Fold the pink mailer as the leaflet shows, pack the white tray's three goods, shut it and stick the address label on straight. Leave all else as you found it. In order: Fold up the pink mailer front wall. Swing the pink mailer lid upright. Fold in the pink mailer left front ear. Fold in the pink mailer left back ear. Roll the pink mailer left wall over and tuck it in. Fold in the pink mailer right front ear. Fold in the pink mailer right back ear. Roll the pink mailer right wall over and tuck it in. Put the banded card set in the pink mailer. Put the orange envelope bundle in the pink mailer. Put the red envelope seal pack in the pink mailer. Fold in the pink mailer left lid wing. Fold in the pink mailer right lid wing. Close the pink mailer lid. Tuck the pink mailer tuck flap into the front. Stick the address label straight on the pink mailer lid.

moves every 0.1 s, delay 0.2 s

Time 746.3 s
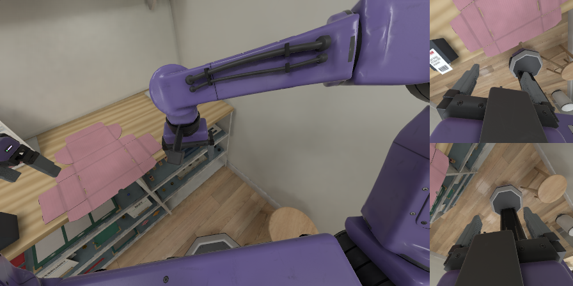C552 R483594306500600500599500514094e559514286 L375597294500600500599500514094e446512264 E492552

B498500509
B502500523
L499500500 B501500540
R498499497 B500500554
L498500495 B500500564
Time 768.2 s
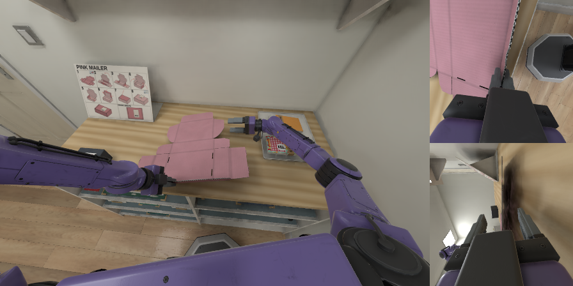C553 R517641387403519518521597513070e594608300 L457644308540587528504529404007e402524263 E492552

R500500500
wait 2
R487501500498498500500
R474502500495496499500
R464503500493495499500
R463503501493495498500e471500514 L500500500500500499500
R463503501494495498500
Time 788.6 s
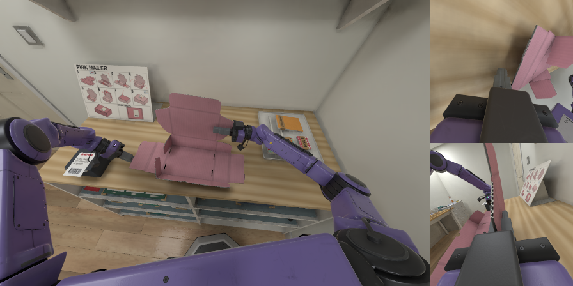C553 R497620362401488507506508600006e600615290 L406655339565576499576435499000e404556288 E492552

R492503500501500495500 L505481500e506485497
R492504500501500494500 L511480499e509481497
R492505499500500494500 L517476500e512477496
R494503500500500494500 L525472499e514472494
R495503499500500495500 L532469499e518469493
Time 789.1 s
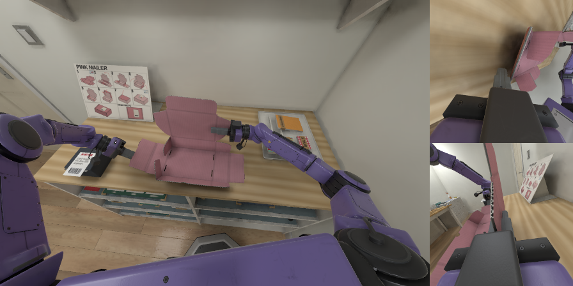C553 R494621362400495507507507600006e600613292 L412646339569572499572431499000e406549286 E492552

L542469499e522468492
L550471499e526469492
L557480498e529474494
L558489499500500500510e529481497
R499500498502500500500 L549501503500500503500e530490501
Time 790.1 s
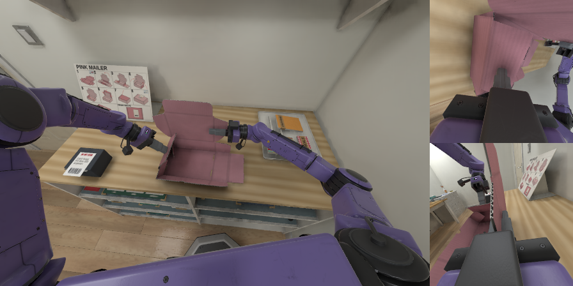C553 R492622361400500507507503600006e600612293 L447634340563578498578437498000e427532284 E492552

R499499494506499500500 L494512500501500518500
R499500493506499500500 L491511501500500518500
R500500492507500500500 L494510500500500516500e525499498
R500500490510500500500 L499508500500500513500e520500498
R500500488511500500500 L503506500501500511500e517499497
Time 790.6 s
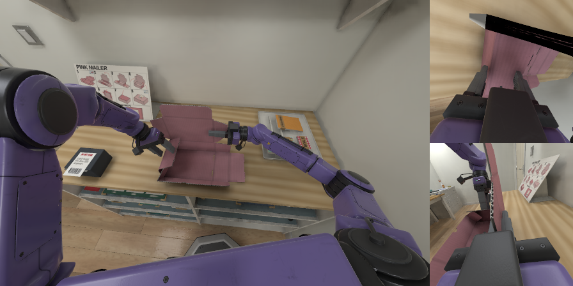C553 R492622358400500507507494600006e602613291 L445639341539592499592461498059e443531283 E492552

R500501488511500501500 L504506499500500510500e517500497
R500500492507500501500 L503507500500500507500e509501499
L502508500500500504500e502502501
R499500499501499501500 L501507500e498502502
hold
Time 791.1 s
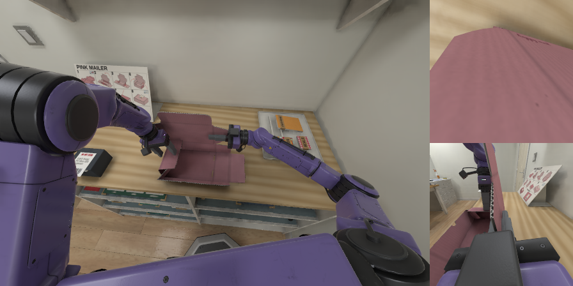C553 R492623354400500508508480598006e604614288 L446641341525597499597475498059e449530282 E492552

hold
hold
R499500500500500501519
hold
hold
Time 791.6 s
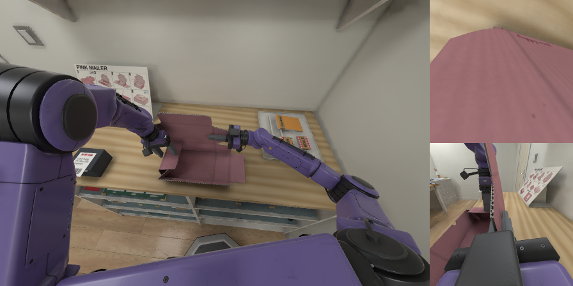C553 R492623353400500507507480598006e604614288 L446642341525597500597475498059e448530283 E492552

R499500501
R503500501500500499500
R517500500500501492500
R532501500499503485500e528471492
R543501500499504480500e535461488
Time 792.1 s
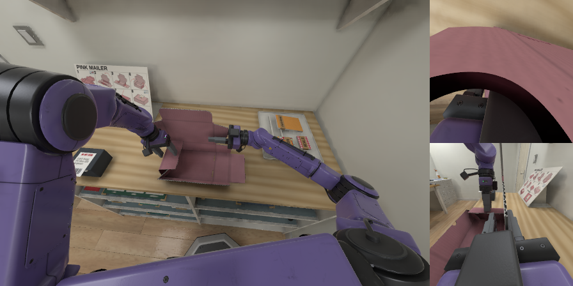C553 R493623353400500507507480598025e604614288 L447642341525597500597475498059e448530283 E492552

R545500500498505479500
R546499500498504479500
R544500499498504479500
R537501495499504479500
R526502490499504479505
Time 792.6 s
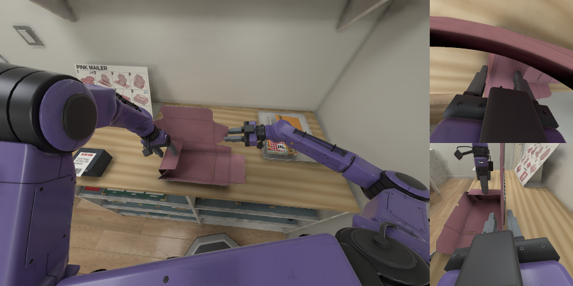C553 R512623353406530513507479598025e617598283 L447642341525597500597475498059e448530283 E492552

R510503482500504479500
R498504476500504479504
R490504471501504479500
R487504469501504479505
R484504468501504479500e495498511
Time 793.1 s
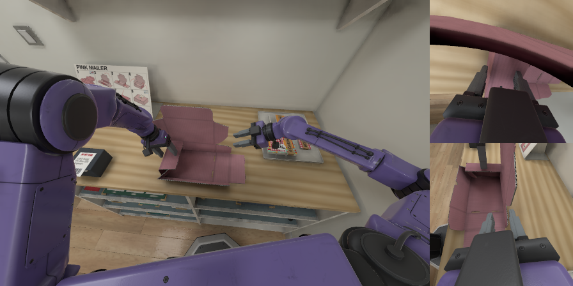C553 R519624345421559519507477597034e623586278 L447642341525597500597475498059e448530283 E492552

R481505468501504479508
R478506471501504481500
R474508472501504482509
R467510471500503484500
R460511468500503485510e454505549
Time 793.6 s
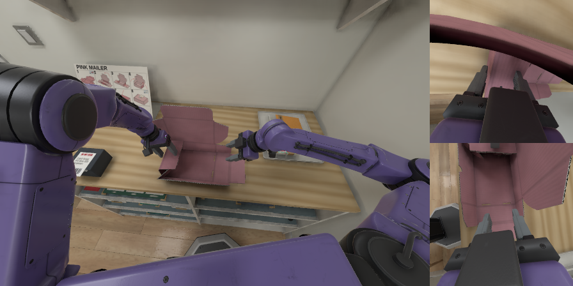C553 R511626331445580525505473596056e620584284 L447642341525597500597475498059e448530283 E492552

R455512467500503486500e442505551
R455513467501503486508
R458516470501503486500
R465520476501502488500
R477530490500502493500e460508516
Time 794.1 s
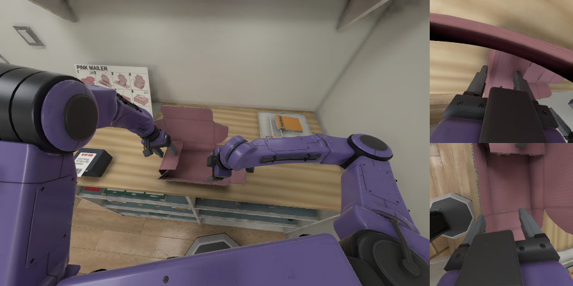C553 R493632316466590528502471596074e598586305 L447642341525597500597475498059e448531283 E492552

R489540503500501497500e483522503
R497547512e498529496
R500545513e502528493
R501531509e503517495
Re503508497
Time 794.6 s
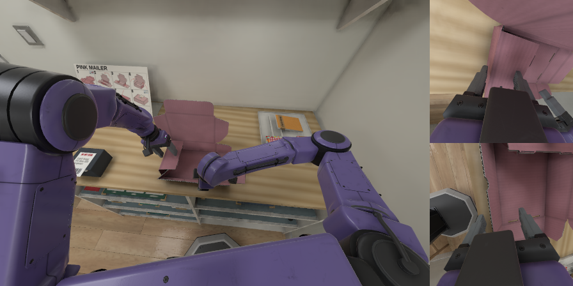C553 R485647314475592529502470595074e581590313 L447642341525597500597475498059e448530283 E492552

hold
hold
hold
R500501501500500500460
R500501501500500500460
R500501501500500500460
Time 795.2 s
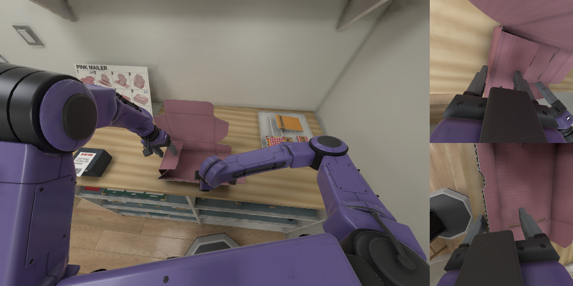C553 R485653316475592529502470595074e582594311 L447642341525597500597475498059e448530283 E492552

R500500501500500500460 L499503500
R500500501500500500465
hold
R499500499
hold
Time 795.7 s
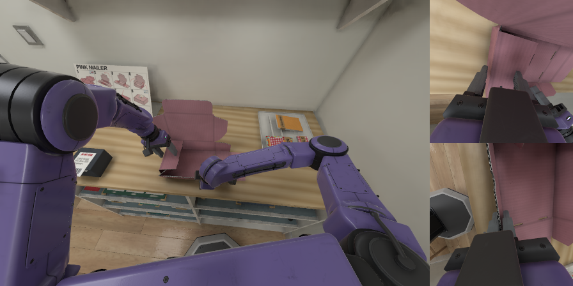C553 R485653316475592529502470595008e582594311 L447642341525597500597475498059e448531283 E492552

R499500499497499499500
R499500501491498499500
R500501503483498500500
R500501505479498500500
R500501506478499500500e500502499
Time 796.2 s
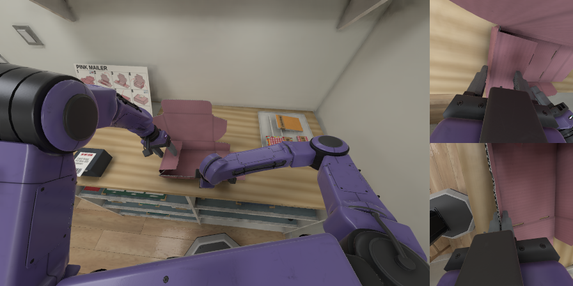C553 R485653316474594524503476597007e582594311 L447642341524597500597476498059e448531283 E492552

R500501506478499500500
R499501505479499500500
R499501503486499500500
hold
hold
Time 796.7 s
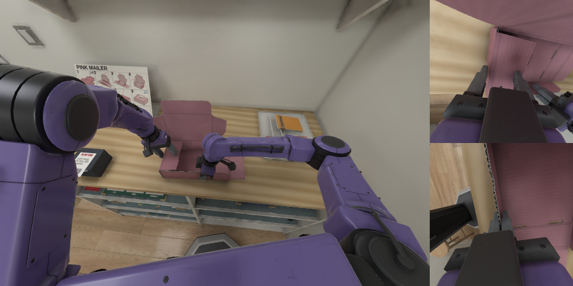C553 R485653319474596492502509600007e583594311 L446643341524597500597476498059e448531283 E492552

hold
L498506504500501503496e500505503
L497511508500502506486e500508506
L495514508500502507500e501510507
R499501499 L495514506500501506493e501508506
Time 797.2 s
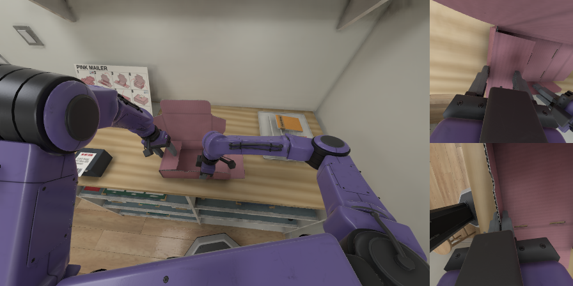C553 R485652319474596491502510599007e582594311 L446643342522597500597478498046e448531283 E492552

L494514503500500506500e502507505
L495516502501500506500e501508506
L496519501501500505500e499509507
L497522501500500504500e496511508
L498523500500500505500e498512508
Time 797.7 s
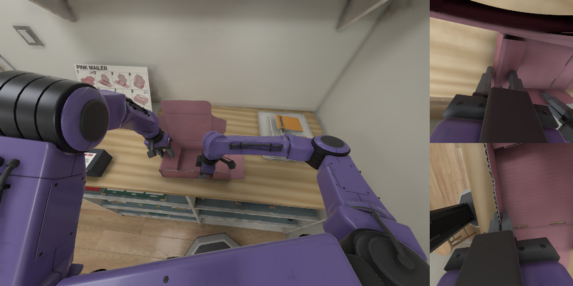C553 R485653319474596491503510599007e582594311 L444649343513599499599487496039e448534286 E492552

L499522500500500507500e503512507
L499516500501500508500e507509504
L498509500501500507486e508505502
L495502501501500505500e504501500
L493499501500500504490e500499500
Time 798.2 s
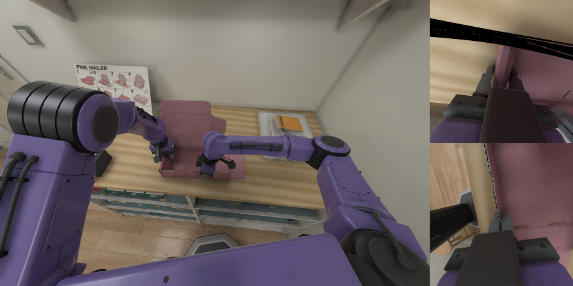C553 R485652319474596491502510599007e582594311 L443657343504600500600496496034e448539289 E492552

L493498501500500503490e498499499
L495498501500500502490e497498499
L497497501500500502490e498497498
L499496501500500502492e498496498
L500496500500500501492
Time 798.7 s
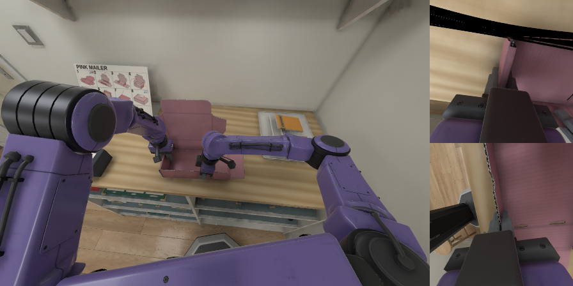C553 R485652319474596491502510599007e582594311 L442657343501600500600499497016e447539288 E492552

L501498500500500500503
hold
L501499500502500499500
L500500500508500499500
L500500500514500499500
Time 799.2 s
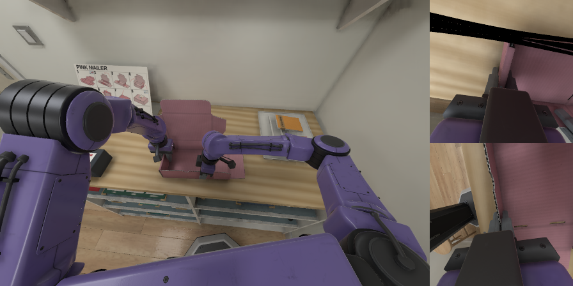C553 R485652319474596491502510599007e582594311 L441656343500600500600500497017e446538288 E492552

L500499500519500500500
L500499499520500500500
L500499499521500499500
L500499499521501499500
L500499499521501499500
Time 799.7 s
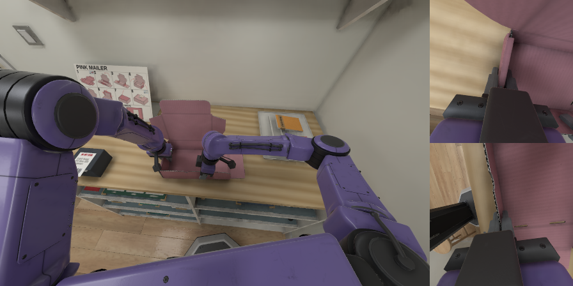C553 R485652319474596491501510599007e582594311 L441656343500597524600500497017e445533285 E492552

L500499498519500500500
L501499498513500500500
L501500498506500500491
L502500498502501500491
L502501498500501500493
